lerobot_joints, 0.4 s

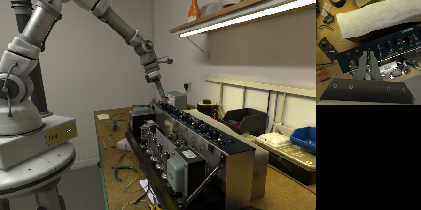R joints -47 25 7 105 -20 34 -132, 375 409 228, 30 16 -94, 34 -94 -5, 9. Torso joints 396. Camera 706 -351 404, -42 88 -23, 90 43 -3
{"j1.pos": -46.9, "j2.pos": 24.7, "j3.pos": 7.1, "j4.pos": 104.6, "j5.pos": -20.1, "j6.pos": 34.3, "j7.pos": -131.6, "grip.pos": 11, "t1.pos": 396.3}

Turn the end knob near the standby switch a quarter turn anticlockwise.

{"j1.pos": -46.7, "j2.pos": 22.6, "j3.pos": 7.4, "j4.pos": 103.4, "j5.pos": -19.9, "j6.pos": 37.2, "j7.pos": -131.6, "grip.pos": 16, "t1.pos": 396.3}
